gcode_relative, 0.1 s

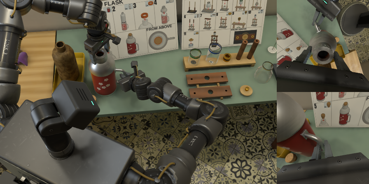R 573 106 106, 45 69 -57, 84 -55 0, 12. L 533 190 250, -1 0 -100, -98 18 1, 72. Base. Camera -149 -326 1320, 47 23 -85, 44 -90 0

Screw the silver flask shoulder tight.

T1 G91 G1 X0.0 Y0.0 Z0.0 A0.0 B0.0 C0.0 S0.0
T2 G91 G1 X0.1 Y0.1 Z-0.5 A0.0 B0.0 C11.8 S71.7
